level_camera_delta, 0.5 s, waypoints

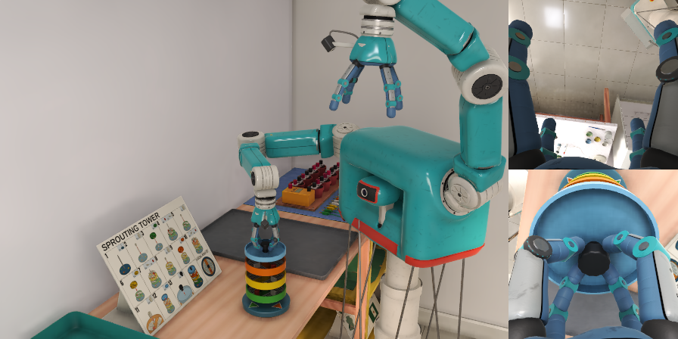R 21 711 1432, -1 100 0, -68 -1 73, 27, tips 0 -20 122, 21 0 122, 0 21 123, -20 0 123. L 210 201 989, -9 100 -4, -39 0 92, 126, tips 0 73 123, 73 0 123, 0 -73 123, -73 0 123. Base. Camera 916, -1 31 95, 100 2 0

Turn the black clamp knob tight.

R500486499500500500532t500483501i516500501m500516500r483500500 L500500500 B500500500
